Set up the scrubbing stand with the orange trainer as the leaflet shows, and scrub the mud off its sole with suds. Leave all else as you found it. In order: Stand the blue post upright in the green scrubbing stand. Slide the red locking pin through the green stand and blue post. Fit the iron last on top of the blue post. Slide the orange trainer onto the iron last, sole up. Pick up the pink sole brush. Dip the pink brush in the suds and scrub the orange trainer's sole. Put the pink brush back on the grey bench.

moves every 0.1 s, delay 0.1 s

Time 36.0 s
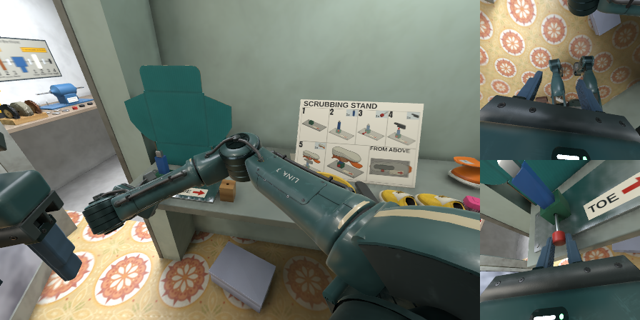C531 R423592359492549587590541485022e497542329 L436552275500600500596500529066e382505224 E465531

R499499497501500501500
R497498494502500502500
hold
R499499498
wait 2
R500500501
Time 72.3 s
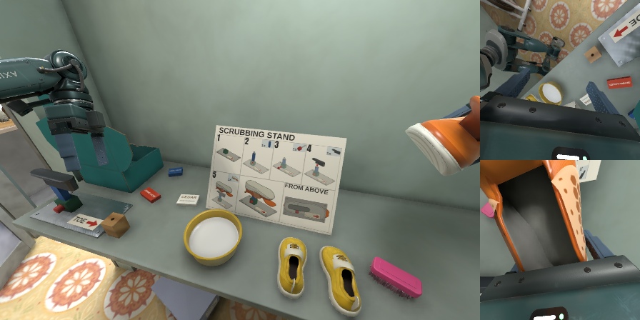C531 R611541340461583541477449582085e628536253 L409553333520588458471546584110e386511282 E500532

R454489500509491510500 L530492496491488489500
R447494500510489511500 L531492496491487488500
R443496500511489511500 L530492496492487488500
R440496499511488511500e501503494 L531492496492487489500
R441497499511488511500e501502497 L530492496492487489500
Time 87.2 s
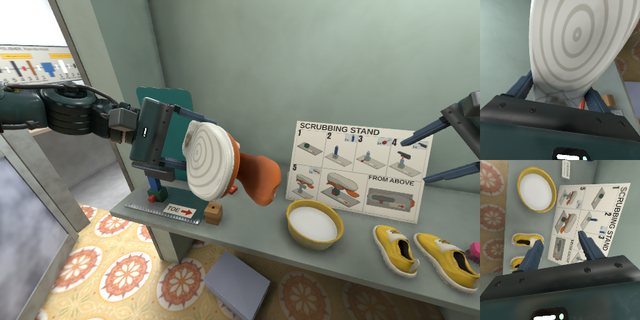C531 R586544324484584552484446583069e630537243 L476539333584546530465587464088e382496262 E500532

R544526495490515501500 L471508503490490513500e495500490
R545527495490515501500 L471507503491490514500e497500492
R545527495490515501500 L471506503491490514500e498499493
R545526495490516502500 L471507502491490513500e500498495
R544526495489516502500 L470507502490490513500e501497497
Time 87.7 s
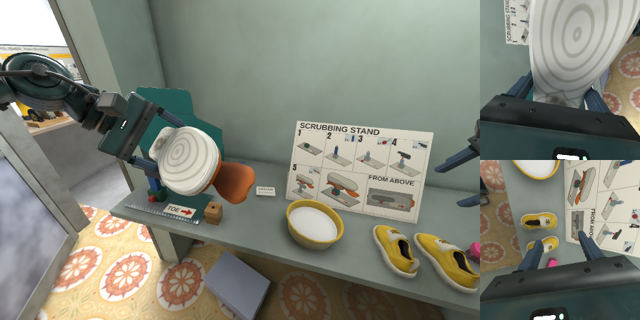C531 R609558321494592538509462592069e630538234 L461543334564570534455569443088e381494256 E500532

R545526495489515501500 L470507502490491513500e502496499
R544527495490515501500 L471506501491491513500e503496500
R544526495490515501500 L470506501491490513500e504496501
R544526495490515501500 L470506500491490513500e505496502
R544526495490515502500 L470506500491490513500e506495504
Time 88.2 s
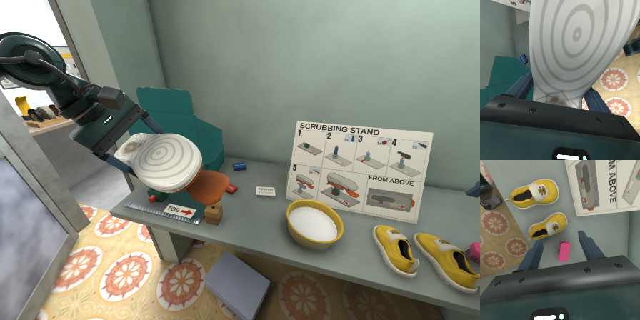C531 R633572319500598520536481591069e631538234 L445547334539587529453546425088e382492255 E500532

R543526495490515501500 L471505500491490513500e507496506
R541524495490515501500 L471505500490490513500e507496508
R537522495491513501500 L471505500490491513500e507497509
R529517497494510501500 L470505500491491513500e507497510
R519512498496507500500 L470505500491491513500e507499511
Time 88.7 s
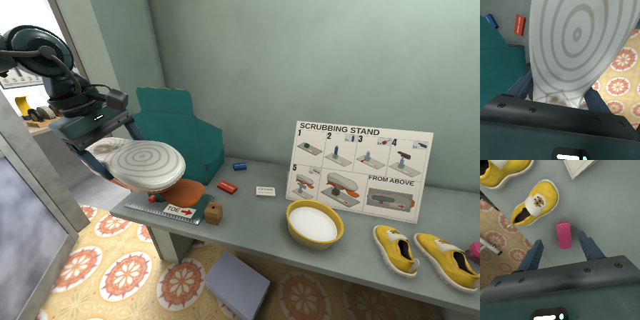C531 R654585316500600503559498581069e630540243 L429550334513598517460521411088e385490258 E500532

R509505499 L472503500491491512500e506501512
R503501500499501500500 L474503499492491511500e504503512
L480502499494493509500e502504509
R500500500 L487501499496496506500e501503507
L494500500498498503500e501502504
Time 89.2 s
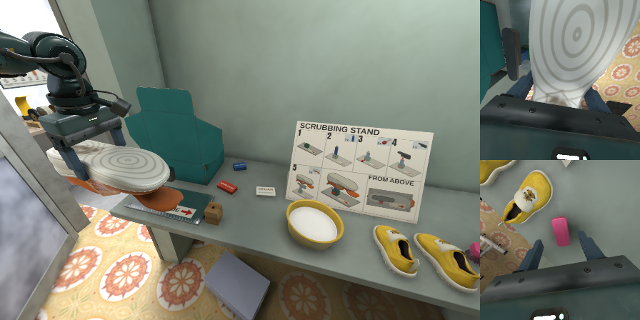C531 R657587316499600500563501578069e629541247 L416552334492600504472501404088e387491264 E500532

hold
hold
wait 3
L501500499
hold
hold
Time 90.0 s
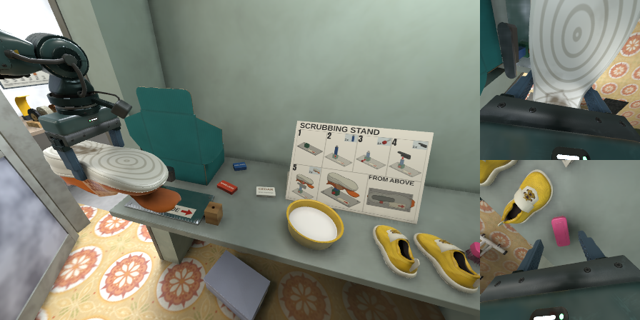C531 R657587316500600500562500578069e629541246 L415553333490599503473500404088e387491265 E500532

hold
L500499500500500499500
L500500499500500498500e493507500
hold
hold
L500498500
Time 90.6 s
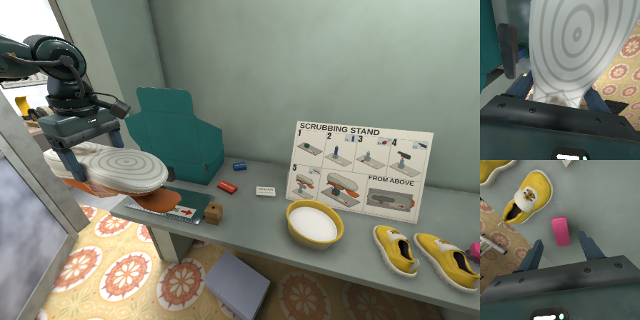C531 R657587316500600500562500578069e630541246 L415553333492600503473500404088e386493265 E500532

hold
hold
hold
L503499510e503504509
L506499520e506508519
L509499528500501499500e509512527
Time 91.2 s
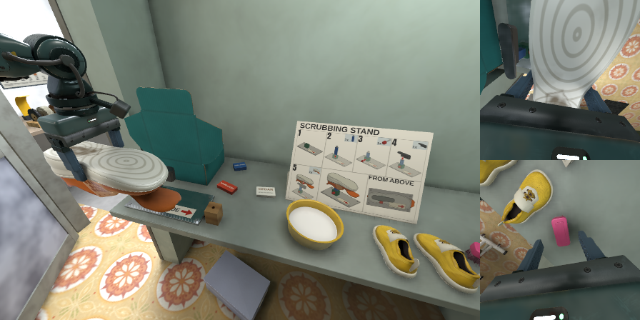C531 R657587316500600500562500578069e629541246 L415553335492600503473500404088e386494266 E500532

L509498531e511514529
L510498533e514515531
L510499533e516515530
L510499533
L510499534
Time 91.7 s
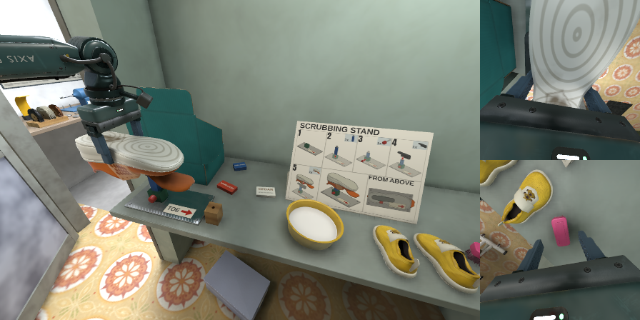C531 R657587316500600500562500578069e629541246 L420553351492600502472500404088e392501281 E500532

L510498533
L510500532
L508505527
L506510521500500499500
L503516513
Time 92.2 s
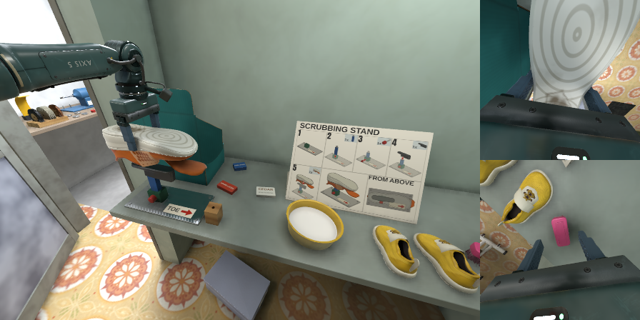C531 R657587316500600500562500578069e629541246 L424554367492600502472500404088e407506294 E500532

L502521506
L500524501
L500524500
L500524500
L500523500
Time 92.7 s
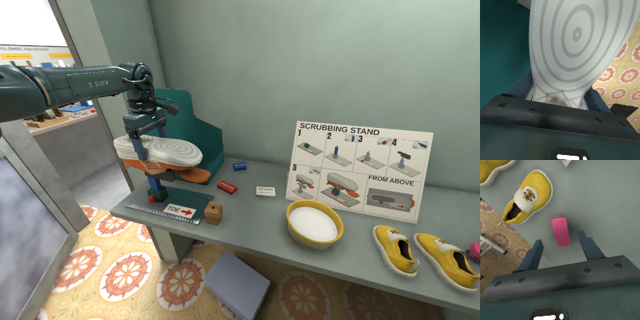C531 R657587316500600500562500578069e629541246 L425565371493600502472500404088e408511298 E500532

L500522499
L500517499
L500510500
hold
hold
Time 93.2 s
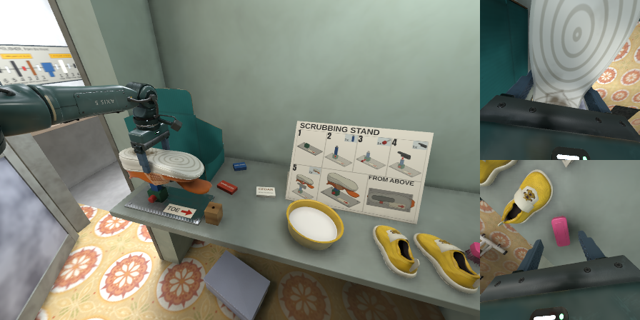C531 R657587316500600500562500578069e629541246 L425576371493600502472500404088e406515298 E500532

hold
hold
hold
L500498499
hold
L500498500
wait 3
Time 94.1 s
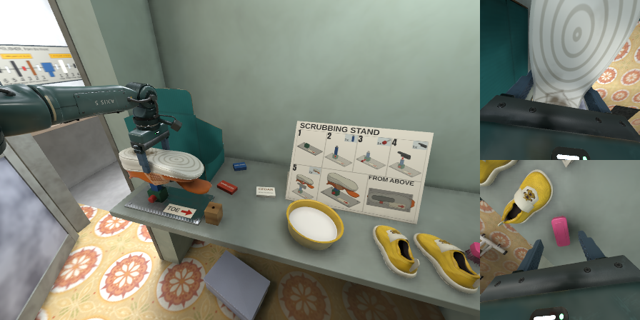C531 R657587316500600500562500578069e629541246 L425575371493600503472501404088e406515298 E500532

L500501499
L500504499
L500505500
L500505500
L500504500501499500500
L499505500
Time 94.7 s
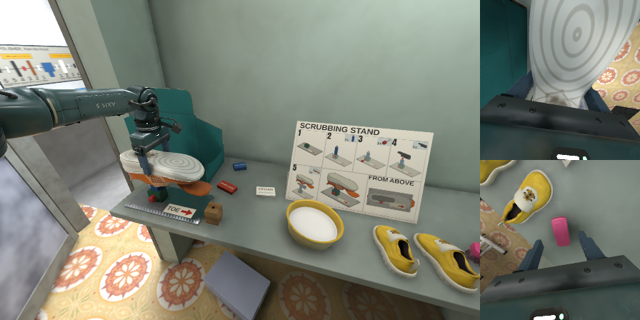C531 R657587316500600500562500578069e629541246 L425577371493600503472501404088e406516298 E500532

L499505500
L500505499
L500506499
L500507499499500500500
L500499500500500500500
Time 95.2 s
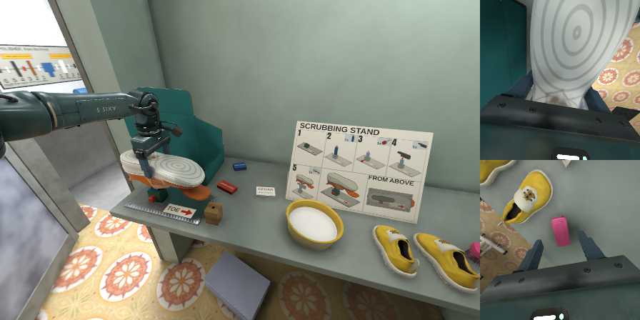C531 R657587316499600500562500578069e629541246 L425580371493600504472502404088e405517298 E500532

L500499500499500500500
hold
hold
hold
hold
L500500500500500500522
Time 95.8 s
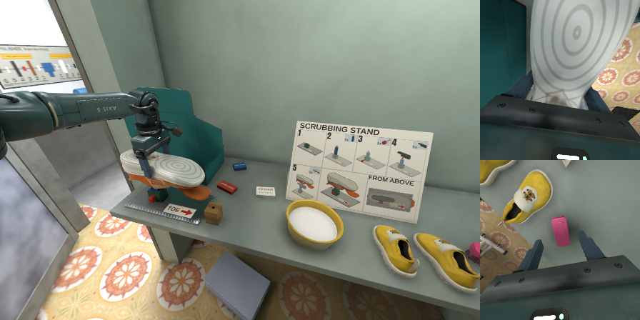C531 R657587316500600500562500578069e629541246 L425580371493600503472501404088e405517298 E500532

hold
hold
hold
hold
hold
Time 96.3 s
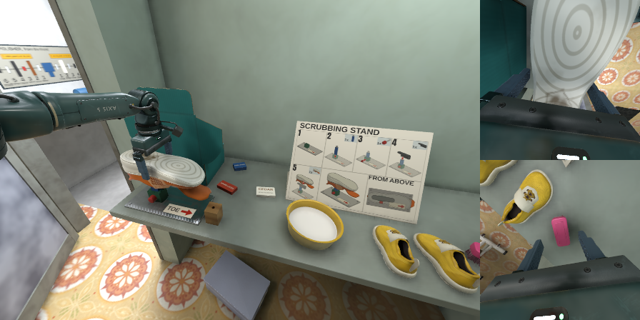C531 R657587316500600500562500578069e629541246 L425580371493600503472501404110e405517298 E500532

hold
hold
L499501500
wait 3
E498499
E482493
E454483
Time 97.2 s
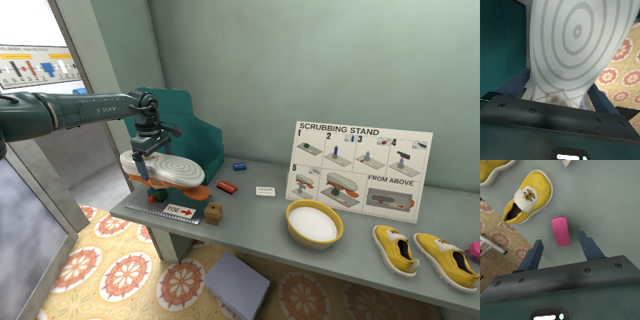C531 R657587317500600500562500578069e629541247 L424580371493600503473501404110e405517298 E500531

E427473
E416468
E427473
hold
hold
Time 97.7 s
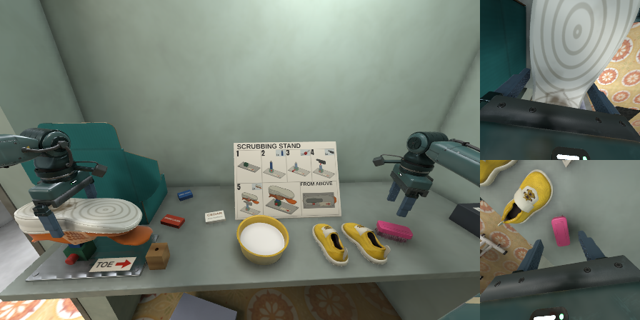C524 R617591365500600500532500595069e615544290 L380583337492600501507501400110e386520262 E480524

hold
hold
hold
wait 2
R501503500499500497500 L501491500
R503507500498500493500 L502481500
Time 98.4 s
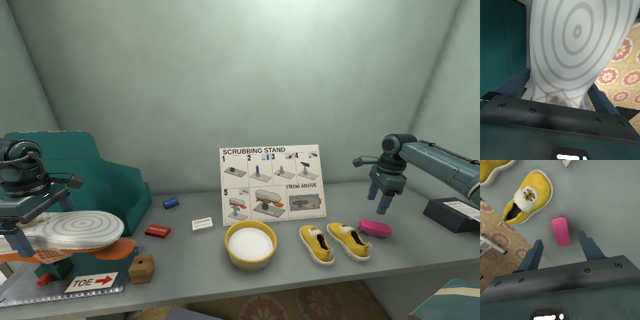C523 R610591370500600500527500596069e611545296 L375583331492600500512501401110e385520256 E477523

R504512500497500489500 L503473500
R505515500496500486500 L503471499
R505516501495500484500 L503470499
R505514501496500485500 L505471498
R504511500497500488500 L511472492
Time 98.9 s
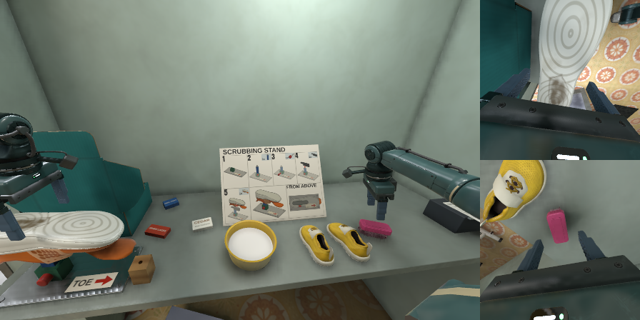C523 R613598371523597493527500596069e609546299 L376569331492600500512501401110e387515256 E477523

R503508499498500492500 L517473486
R501503500499500496500 L523471479
L528469475
L530466473
R501500500 L531466473
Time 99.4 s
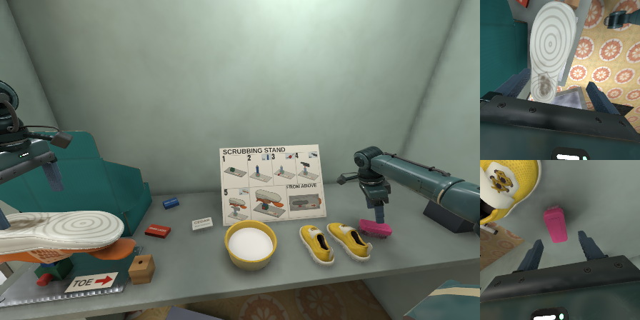C523 R614600371532594491527500596069e607548301 L387553321492600501512502401110e386506248 E477523

L531467473499500500500e505478481
L531467473
L529468475
L527471477
L520478482
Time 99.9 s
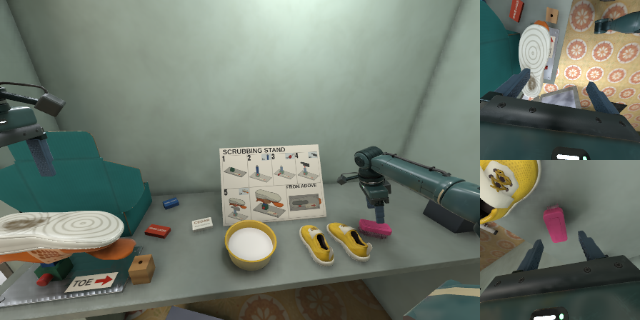C523 R614600371532594491527500596069e607548301 L403536308492600500512501401110e387495237 E477523

L514485488
L507493494
hold
L500500500
hold
R500502499
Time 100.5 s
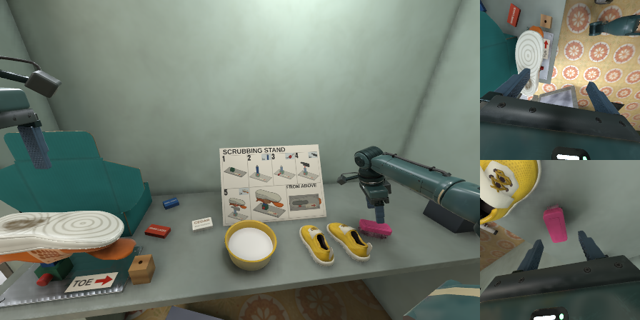C523 R614600371532594491527500596069e607548301 L409530304492600500512501401110e389492234 E477523

R499510498500502500500
R499519496500503499500
R502526496
R506527496500501500500
R507523497
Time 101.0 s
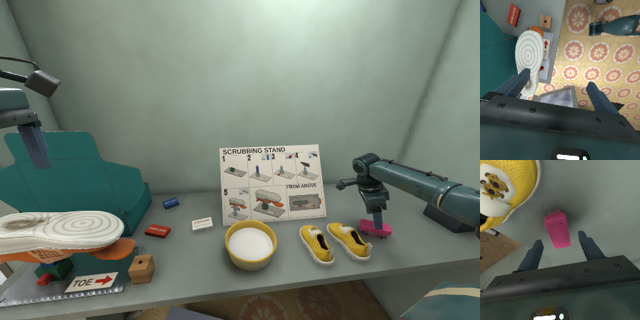C523 R614607369533594490530500596069e608549301 L408530304492600500512501401110e389492234 E477523

R506516498
R503508499
hold
hold
R500500500500500500460
R500500500500500500460
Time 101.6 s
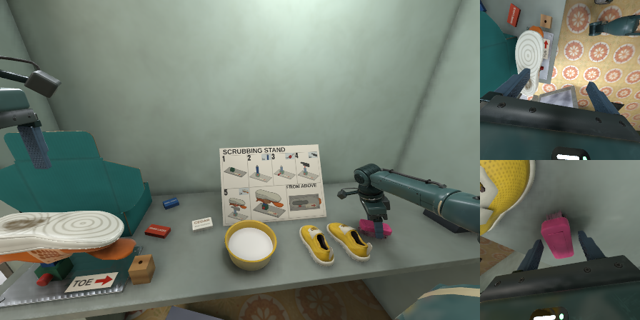C523 R616614368533594490530500595069e608550300 L408530304492600500512501401110e389492234 E477523

R500500500500500500460
R500500500500500500466
hold
hold
hold
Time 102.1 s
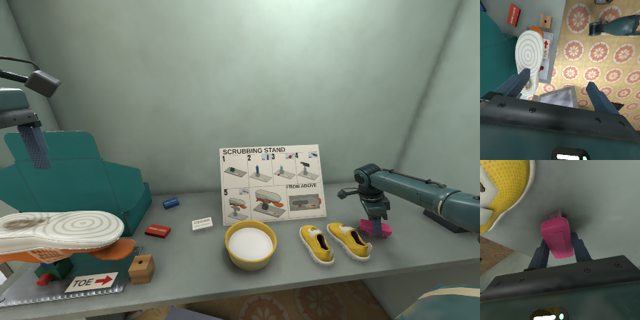C523 R616614368533594490530500595041e608550300 L408530304492600500512501401110e389492234 E477523

hold
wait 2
R500490500
R500479500
R498468500
R497461500500499500500
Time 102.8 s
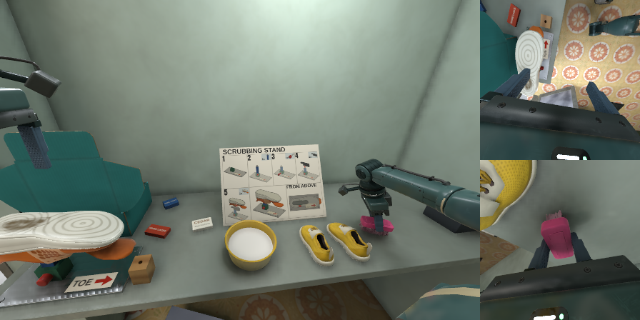C523 R616609368533594490530500595041e608549300 L408530304492600500512501401110e389492234 E477523

R494455499500498500500
R491454498500498500500
R485460497499498499500
R478470496499498500500
R468481495500498500500
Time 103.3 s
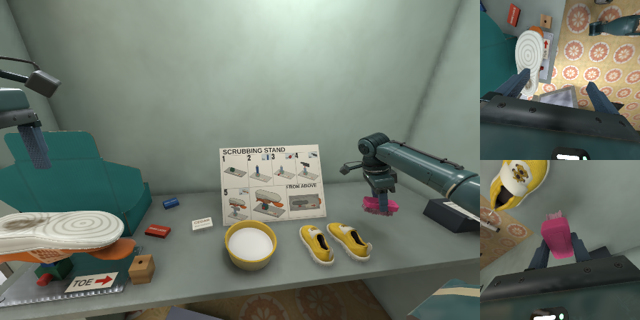C523 R611587368533594491527500596041e609546299 L408530304492600500512501401110e389492234 E477523

R460490494500498500500
R452496492500498500500e495499508
R447500491499497500500e492498511
R445501491e489498514
R444501491499498501500e487495515 Le500500500
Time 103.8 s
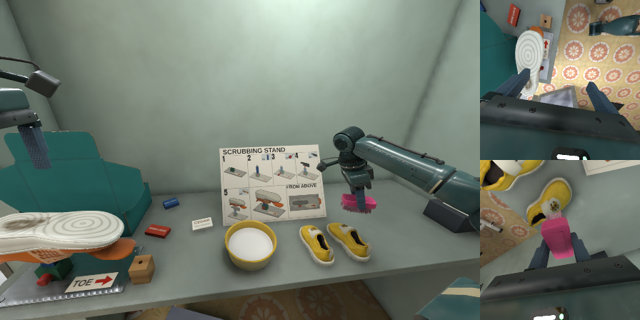C523 R587583364534594492523500597041e606545303 L408530304492600500512501401110e389492234 E477523

R445500491500497501500e486492517
R445500491500497501500e482492518 Le500498500
R445501491500498501500e479493520 Le501499500
R445501491500498500500e475494521
R445500491500497500500e471491522
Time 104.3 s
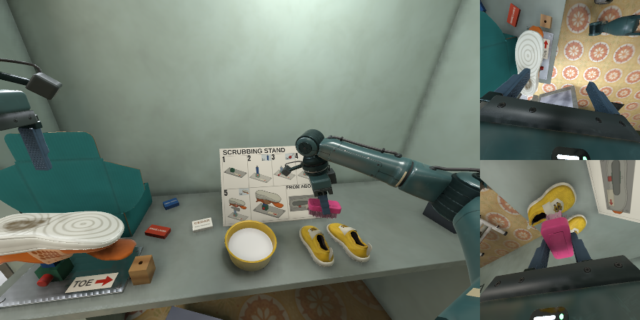C523 R558584359534594494519500598041e597542312 L408531304492600500512501401110e389492234 E477523

R444500491499497501500e469486521
R444500490499497501500e467479519
R445500490e464475517
R445500491500498501500e460473515
R446500491500497501500e456478514
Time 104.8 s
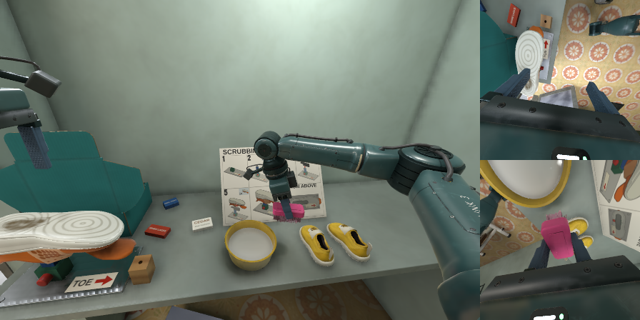C523 R529583354534594495514500599041e580533322 L408530304492600500512501401110e389492234 E477523

R452500492e461488511
R458502493500498500500e465491508
R469509495e472493505
R478516496500498501500e480499504
R486520498e486506504
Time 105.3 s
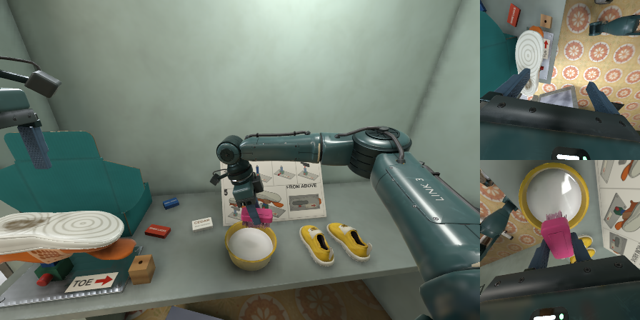C523 R507586350534594496510500599041e561526328 L408530304492600500512501401110e389492234 E477523

R491519499
R495512499500499500500
hold
R500500500
hold
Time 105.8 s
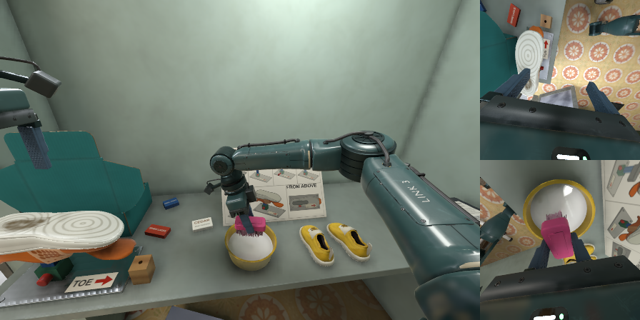C523 R504592349534594497509500600041e556528329 L408530304492600500512501401110e389492234 E477523

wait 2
R503507501
R505516502
R505522502
R504523501500500501500
R502522500
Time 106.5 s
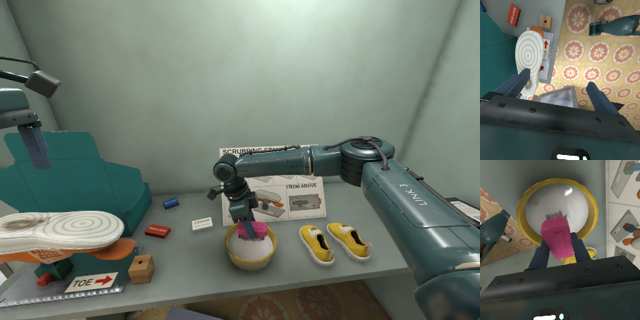C523 R505599350534594497509500600041e557531329 L408530304492600500512501401110e389492234 E477523

R501519500
R499515500
R499513500
R500512500e496502501
R500510500
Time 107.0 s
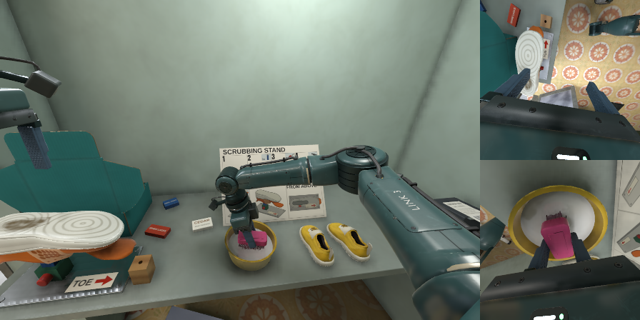C523 R506608350533594497509500600041e557536330 L408530304492600500512501401110e389492234 E477523

R500506500
hold
hold
hold
R500494500
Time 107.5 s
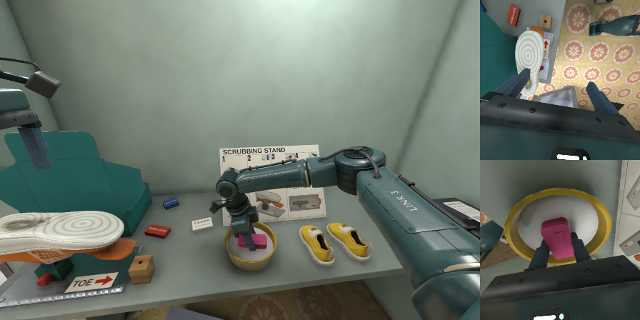C523 R506610350533594497509500600041e557536330 L408531304492600500512501401110e389492234 E477523

R500488500
R500484500
R500484500
R500480500
R500475500
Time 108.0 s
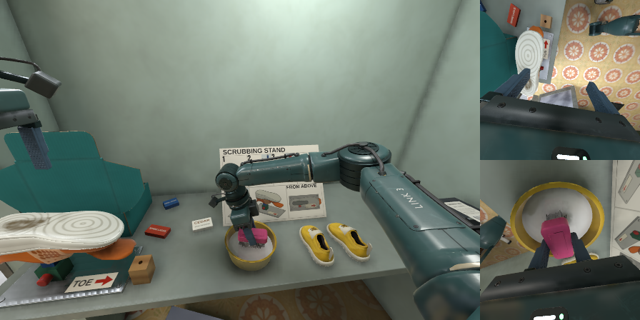C523 R506604350533594497509500600041e557534330 L408531304492600500512501401110e389492234 E477523

R500471500500501500500
R500470498500502500500
R500465495500505501500e506482495
R499459491500508503500
R499454488501511504500
